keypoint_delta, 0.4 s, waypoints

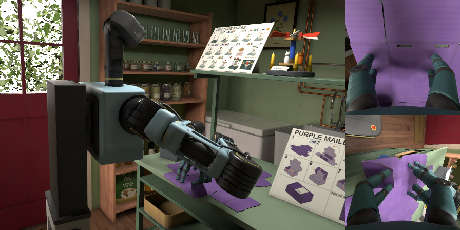R 112 448 1077, -33 78 53, -41 -63 66, 45, tips 19 -31 131, 19 30 131, -19 30 131, -19 -31 131. L 111 503 1195, 0 100 0, 85 0 53, 112, tips 19 66 131, 19 -66 131, -19 -66 131, -19 66 131. Base. Camera 518, 1 18 98, 100 -4 0

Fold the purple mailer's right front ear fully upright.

R482524530516512473508520487t500501500i500500500m500500500r500501500 L500505500495500498503501503t499498501i500501500m500500500r500498501 B501500500
